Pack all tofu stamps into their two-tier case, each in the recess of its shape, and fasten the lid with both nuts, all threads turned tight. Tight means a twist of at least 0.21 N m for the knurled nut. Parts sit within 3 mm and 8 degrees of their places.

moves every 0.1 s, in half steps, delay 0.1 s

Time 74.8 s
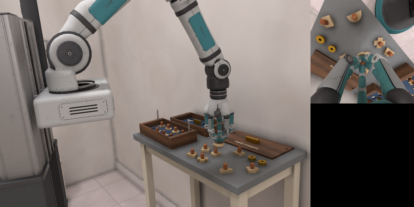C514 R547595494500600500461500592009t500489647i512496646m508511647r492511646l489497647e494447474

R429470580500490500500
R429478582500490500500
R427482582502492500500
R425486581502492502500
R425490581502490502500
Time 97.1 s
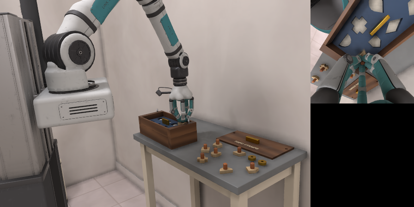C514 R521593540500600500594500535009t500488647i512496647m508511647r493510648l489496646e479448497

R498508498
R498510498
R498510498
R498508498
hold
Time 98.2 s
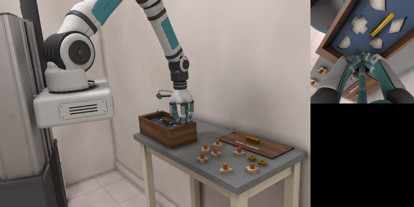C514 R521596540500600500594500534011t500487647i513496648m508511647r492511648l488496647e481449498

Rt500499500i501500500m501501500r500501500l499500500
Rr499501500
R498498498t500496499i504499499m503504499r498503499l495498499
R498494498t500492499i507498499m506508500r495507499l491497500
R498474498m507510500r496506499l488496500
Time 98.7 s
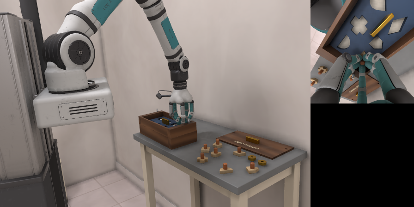C514 R521596540500600500594500534018t500483646i516495647m510513645r490513647l486495645e480449498

R503452494500498500500m507510501l489497501
R516430481500494500500i502499500m502504500l496499501
R533424466500486500500m498499501l501501501
R555448446500478500500m497496500l503501500
R570486432500470500500l503501500
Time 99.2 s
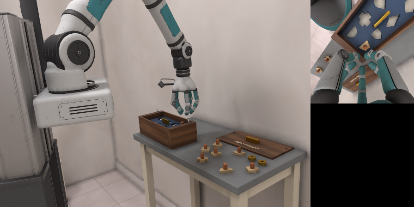C514 R528581533500600500590500544030t500478646i521493647m514520647r487518647l478493647e478441488

R575514427500466500500
R575530429500466500500
R573540431498468500500
R571544430498468498500
R568546432500466498500
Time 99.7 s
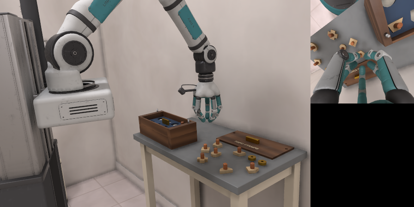C514 R548589514500600500572500569028t500478646i521493647m513517646r487518647l479493647e491448482

R568548432500466498500
R570548432500468498500
R568546434498468498500
R558540442498474500500
R543534455500484500500
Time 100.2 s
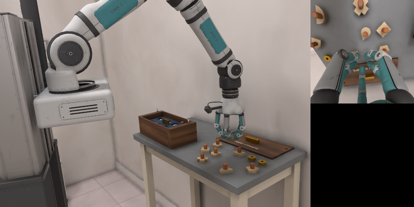C514 R566602496499600500549500587028t500478646i521493647m513517646r487518647l479493647e505460475

R523524474500492498500
R506514491
R498504500
R498500500
hold
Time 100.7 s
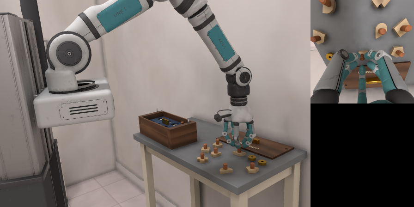C514 R569606493500600500546500589028t500478646i521493647m513517646r487518647l479493647e508464474

hold
R498508498t500503500i497501500m498498500r502497500l504501500
R498516498t500504500i495502500m497496500r503496500l505502500
R498516498t500504500r503495500l505502500
R500512498t500504500i495502500m497496500r503495500l505502500
R500508498t500504500i495502500m497496500r504495500l505502500
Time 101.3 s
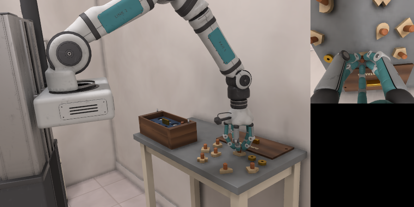C514 R569609493500600500546500589020t500482646i517495647m510514647r489514647l484495647e509466474

R498504498t500504500i495501500m497496500r504495500l506502500
Rt500504501i495501500m497496500r504495500l506502500
Rt500504500i499500499m497496500r503496499l501500499
Rt500501499i495501497m498497498r503496497l505501497
Rt500504496i491503494m495493495r506492494l510503494
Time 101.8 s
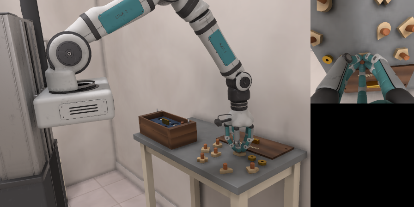C514 R569610493500600500546500589011t500486648i514496648m508511648r493510648l487496648e510467474

Rt500508494i486504492m493490492r508489491l514505491
Rr508489492l514505492
R498486500500502500500t500505497i491503495m495494495r505493495l510504494
R496462501500504500500
R483440515500508500500m495494496
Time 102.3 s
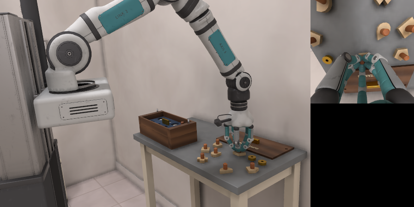C514 R569609493500600500547500588009t500486646i513496647m507510646r493509647l488496647e508464474

R462428537500514500500l510503495
R446430557500518500500
R436440567500520500500i490503495m495493495r506492494l510503494
R429452572502520500500t500506497i489503494m494492494r507491493l512504493
R426460575502518500500t500507496i488504493m493491493r507490493l513504492
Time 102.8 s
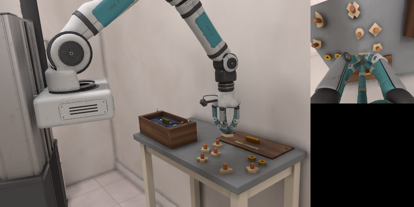C514 R557592507501600500559500580009t500486646i513496647m507510646r493509647l488496647e495450480

R426466577500518502500t500508496i487504492l513505492
R426470577500520502500i487504493r507489493
R426472577502520500500
R424474577502518500500
R423476579502518502500
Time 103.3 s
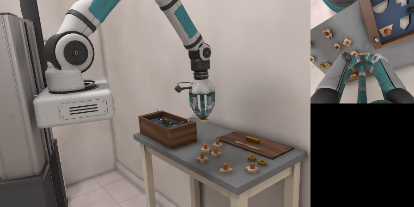C514 R537584529501600500573500568009t500487646i512496647m507510646r493509647l488496647e482444489

R423480579502518502500
R425484579502518500500
R423490579500518500500
R423502579500520502500
R426518577502520502500
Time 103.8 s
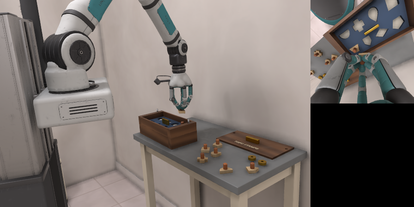C514 R517580552501600499584500555009t500487646i512496647m507510646r493509647l488496647e472444499

R439536563502516500500
R459554541502512500500
R478554518
R491534504502502500500
R498512500
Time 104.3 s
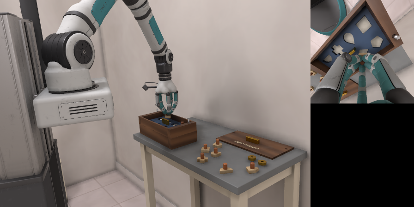C514 R505592565500600500589500545009t500487646i512496647m507510646r493509647l488496647e471452508

R500502498
hold
hold
hold
R500500498500496500500
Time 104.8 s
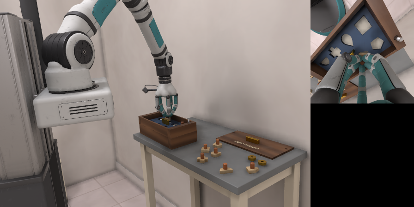C514 R506593565500600500590500545009t500487646i512496647m507510646r493509647l488496647e471452509

R500502500500492500500
R500506500500492500500
R500508498
R499510496
R498510498
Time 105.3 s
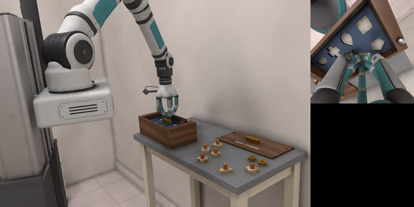C514 R506595565500600500587500549009t500487646i512496647m507510646r493509647l488496647e472453510

R498506498
hold
hold
R498498498t500505497i491502495m495494496r505492495l510503495
R498500498t500502499i497501499m499498499r502498499l503501499
Rt500499500i501500500m500501500r500501500l499500500
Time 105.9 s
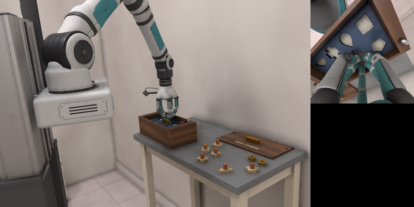C514 R506596565500600500587500549009t500486646i512496647m507510646r493509647l488496647e472454510

R498500498m500501500r500501500
Rt500499499m501501499r499501499l499500499
R498498498t500499500i501500500
Rt500497500i503499500m502503500r498503500l497499500
R500492498t500493501i508497500m505507501r495507500l492497500
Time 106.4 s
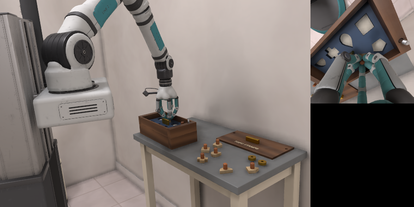C514 R506596565500600500587500549013t500484646i514496647m508511645r492511647l486496647e472454510

R500474498i506498499m506509501
R504454491t500496500i504498500m505507501l495498500
R517442465500498500500t500499500m502503501r499502500
R537442438500496500500t500501500m500500501
R549460418500492500500m499499500
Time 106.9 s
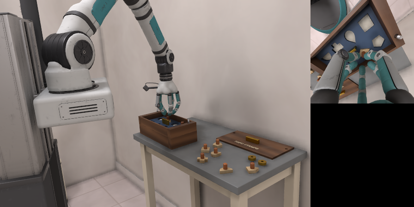C514 R509587560500600500587500550029t500478646i520493647m514519647r487517647l479493647e471446502

R555482409500490500500
R555498407500490500500
R555504407498492500500
R555508407498492500500
R555512407500490498500
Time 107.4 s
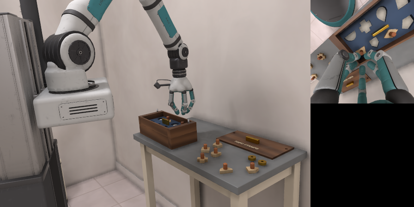C514 R523584536500600500583500556027t500479647i520493647m513518647r487518647l479493647e478442490

R555516407500490498500
R555520407498490500500
R555524409498490500500
R554530411498492498500
R551542416500492498500
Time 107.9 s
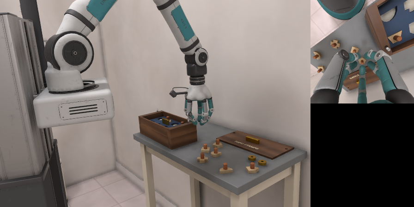C514 R538590511500600500577500564027t500479647i520493647m513518647r487518647l479493647e489445480

R546552423500490500500
R532558443498492500500
R519558467498496498500
R505542487
R501520496
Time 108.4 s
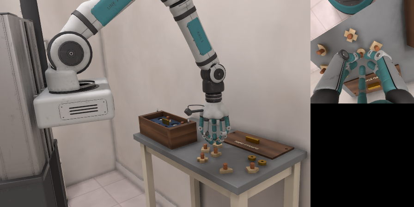C514 R547605496500600500573500569027t500479647i520493647m513518647r487518647l479493647e500454477

hold
R498500498
hold
hold
R498506498t500502500i498501500m499499500r501499500l502501500
R499514496t500505500i495502500m497496500r503496500l505502500
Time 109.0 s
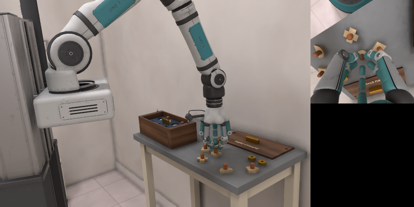C514 R548607496500600500573500569027t500479647i520493647m513518647r487518647l479493647e501455477

R499516496i495502500
R498512498t500505500i494502500m497496500r503496500l506502500
R498508498t500505500i494502500m497496500r503495500l506502500
R498504498t500505500i494502500m497496500r503496500l506502500
Rt500505500i494502499m497496500r503495500l506502499
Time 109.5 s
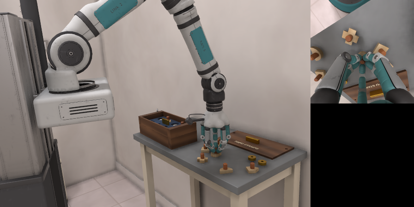C514 R547610495500600500573500569014t500486647i514496647m509513647r491512647l486496647e503458478

Rt500502500i498501499m497495500r501499500l502500499
Rt500503498i494502497m498497498r503496497l506502497
Rt500506496i490503494m495493494r506492494l510503494
Rt500509494i485504491m492490491r508488491l515505491
hold
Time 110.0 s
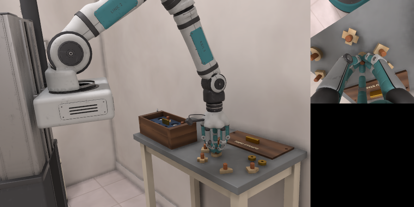C514 R547611495500600500573500569010t500488647i512496647m508511647r492511647l488496647e503458478

R498488500500498500500i486504492
R495468503500496500500r507489493
R480450517500492500500
R458440539500488500500
R444438556500486500500
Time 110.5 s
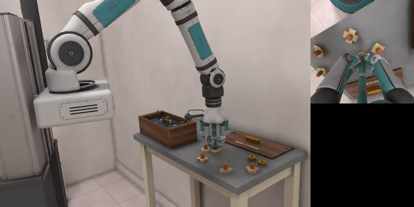C514 R545603498500600500570500572010t500488646i511496647m508511646r492511647l488496647e496451479

R437440563500486500500
R436446565502484502500
R434450565502484502500
R434452567500486500500
R434452569500486500500
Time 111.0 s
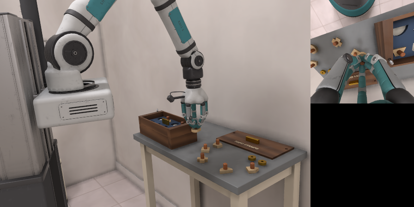C514 R528588516500600500559500581009t500488646i511496647m508511646r492510647l488496647e480440484

R432454568502484502500
R432456566502484502500
R432460568500484500500
R431466572500484500500
R429478574502484502500
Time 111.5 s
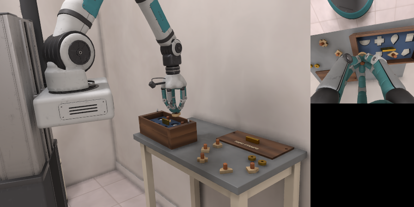C514 R510577536501600499546500589009t500488646i511496647m508511646r492510647l488496647e466435488

R429492574502486502500
R434518567502486500500
R444548556502484500500m493491494r508490493
R462568537502486502500
R480570519500490502500
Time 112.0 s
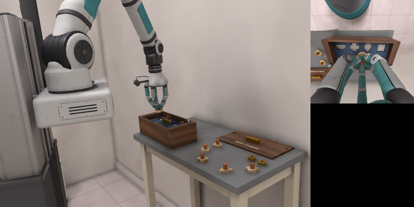C514 R493582555500600500533500594009t500488646i511496647m508511646r492511647l488496647e463441501

R493556505
R498532500
R499512496
R498500498502500498500
R498498498
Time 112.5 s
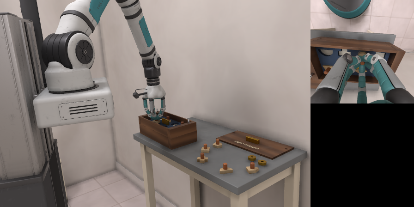C514 R492593556500600499530501595009t500489646i511495647m508511646r491510647l489496647e465446506

hold
Rt500507496r510491492l513506492
hold
hold
hold
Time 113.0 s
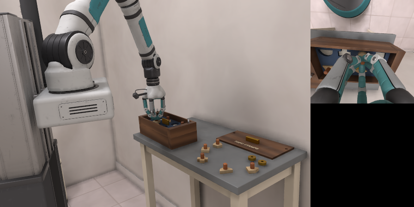C514 R492593556500600500530500595010t500489646i511496647m509511647r492511646l489496647e465446506

hold
R498498498500502500500
R498498498500506500500
R498500498500510500500
R499500496500512500500t500506497i487506492m491491493r510491493l512506492
R499500496500510500500
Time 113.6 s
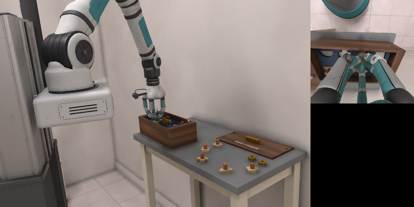C514 R492593556500600500535500594010t500489646i511496647m509511647r492511646l489496647e465446506

R498502498502508500500
R498504498
R498506498
R498506498
R498506498
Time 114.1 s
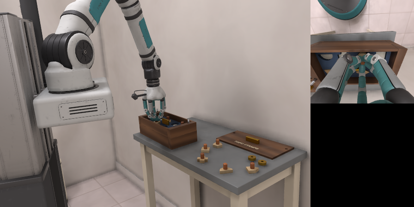C514 R492595556500600500540500592010t500489646i511496647m508511647r492511647l489496647e465447506

R498504498
hold
Rm490491492r511491492
R500498498
hold
R498500498t500503499i493503497m495495497r506495497l506503497
Rt500499500i499500500m500499500r500499500l500500501
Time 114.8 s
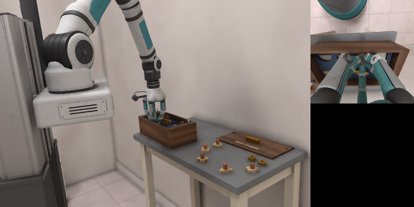C514 R492596556500600500540500592010t500489646i511496647m508511646r492511647l489497647e466447507

R498500498i501500500m501500500r500501500l499500500
Rm500500499r500501499
Rt500499499i501500499m500501499r499501499l499500499
Ri501500499r499502500
Rt500495500i505498499m502505500r496505500l495498499
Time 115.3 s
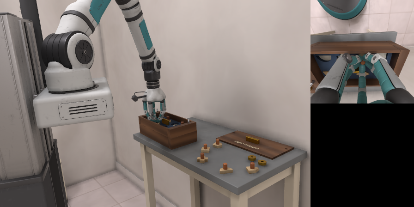C514 R492596556500600500540500592013t500487646i513495648m510512647r491511646l487496647e465447507

R500496498t500491501i509497499m504507500r494508501l492497500
R500484498t500492501r493510501
R500464498i507498500m502502500r493510502
R507442485i502500500
R519424465500496500500i499501500m499499500r501499500
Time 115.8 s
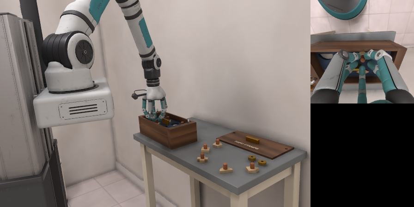C514 R492591556500600501540499592031t500478646i522493646m514518646r485521647l480493647e464443503

R534432441500492500500r502496500
R546464419498488500500
R552496410498486500500r502497500
R555516409500486500500
R555526409500486500500
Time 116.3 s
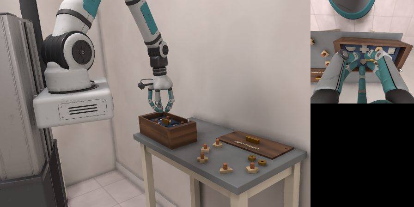C514 R503581537500600501531499595028t500478646i521494646m513518646r487518647l479493647e467436489

R555534409498486500500
R552538410498486500500
R550540412498486498500
R552540412500486498500
R552542412500486498500
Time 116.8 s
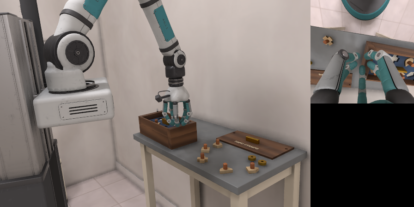C514 R517591513500600500518500598027t500478646i520494646m513518646r487517647l479493647e480439482

R552542412498486498500
R551542414498486498500
R548538420500488500500
R540534432500492500500
R525528454498496498500
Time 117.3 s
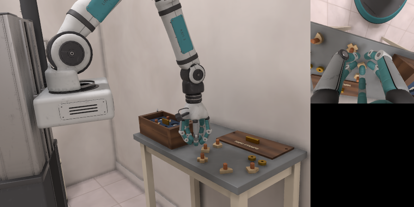C514 R531602490499600501506499600027t500478646i520494646m513517646r487517647l479493647e494447474

R510518480
R501510494
hold
hold
hold
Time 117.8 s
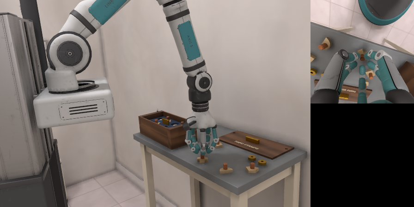C514 R533607486500600500504500600027t500478646i520494646m513517646r487517647l479493647e497449473

R498506500t500501500i499500500m499499500r501499500l502501499
R498514500t500505500i496501500m497496500r503496500l506502499
R498516498l505502500
R498512498t500505500i496501500m497496500r503496500l504502500
R500508498t500505500i496501500m497496500r503495500l505502500
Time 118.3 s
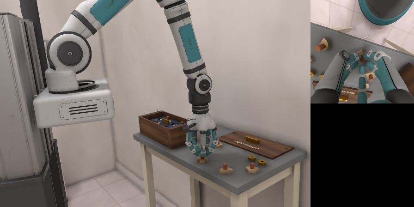C514 R533609486500600500504500600019t500482646i518494646m510515647r490514647l483495647e499452474

R500504498t500505500i496501500m497496500r503496500l505502500
Rt500505500i496501500m497496500r503495500l505501500
Ri496502500r504495499l505501500
Rt500499499i495502500m500500499r501499499l501500499
Rt500503498i496501498m497495497r504495497l505502497
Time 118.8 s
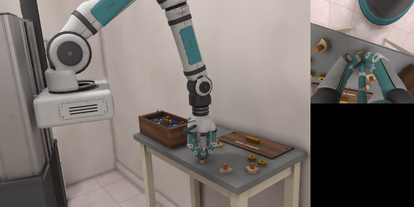C514 R533610486500600500504500600011t500487647i514495647m508512648r492510648l488496648e499452474

R498498498t500507496i492502495m494492494r506492494l509503494
R498478500t500510495i489504492m491488492r509488491l514505492
R495454503500498500500
R486430518500492500500i489504493l512504493
R474418538500484500500m492490493
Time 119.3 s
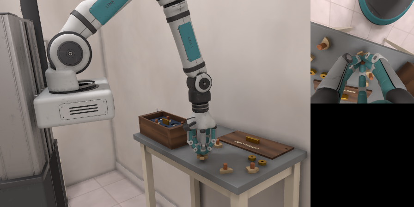C514 R533604487500600500503500600009t500488646i513495646m508510646r493510647l489496647e493446473

R462424558500474500500
R453440572500466502500
R449456582500464502500
R447468585502464500500
R444478587502464500500
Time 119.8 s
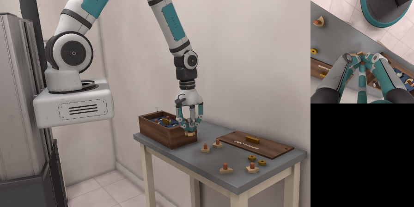C514 R522587506500600499476501597009t500488646i513495646m508510646r493510647l489496647e477436479

R442482588502464502500
R442486588500462502500
R444492589500462500500
R444500591502464500500
R447512585502466500500
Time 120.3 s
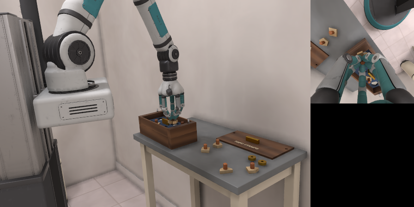C514 R507584531501600499444501583009t500488646i513495646m508510646r493510647l489496647e469437490

R459528563502472500500r507489493
R474542540502482502500
R488534518502492502500
R495518503502498500500
R498504498
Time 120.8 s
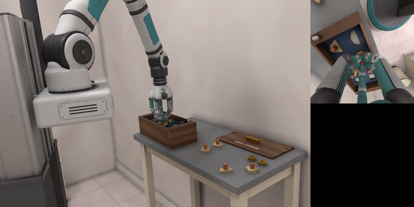C514 R500592544500600499430500571009t500488646i513496646m508511646r493510647l489496647e469443500

R499500496
hold
hold
hold
R498500500500506500500
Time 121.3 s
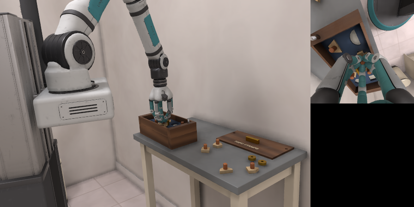C514 R500593544500600500430500571009t500488646i513496646m508511646r493510647l489496647e469443500

R500504500500510500500
R500506500500508500500
R500508498i488505493
R498510498
R498510498
